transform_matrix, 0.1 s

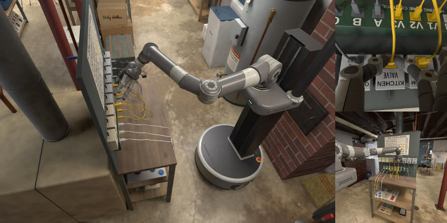R 852 -270 1052, 74 1 -67, 4 100 6, 8, tips 0 -16 175, 30 99 175, 0 16 177, -30 95 176. Base. Camera 893 679 1919, -23 -59 -77, -95 32 3
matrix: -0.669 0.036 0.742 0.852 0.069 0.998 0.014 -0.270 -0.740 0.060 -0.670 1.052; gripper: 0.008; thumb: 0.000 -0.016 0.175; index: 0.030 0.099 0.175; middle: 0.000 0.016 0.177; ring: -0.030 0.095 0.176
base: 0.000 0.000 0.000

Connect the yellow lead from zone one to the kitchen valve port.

matrix: -0.670 0.036 0.741 0.855 0.068 0.998 0.014 -0.271 -0.739 0.060 -0.671 1.053; gripper: 0.000; thumb: 0.000 0.003 0.166; middle: 0.000 -0.015 0.162
